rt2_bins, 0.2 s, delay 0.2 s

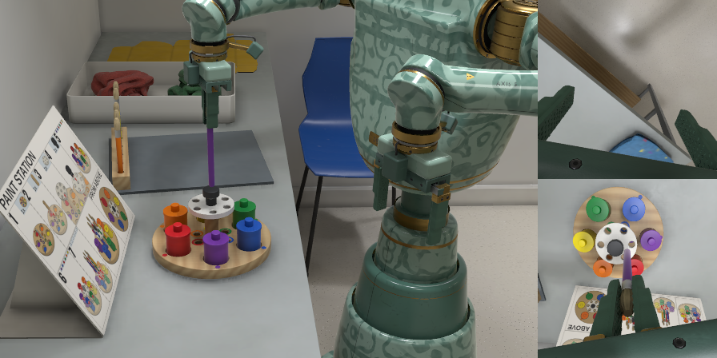R 503 -72 296, 0 0 -100, 19 98 0, 12. L 410 370 271, 1 0 -100, 0 100 0, 110. Base. Camera 1136 1109 843, -49 -75 -45, -84 54 1

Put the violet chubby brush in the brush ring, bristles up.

0 128 128 126 128 128 128 255 128 128 128 128 128 128 0 128 128 128
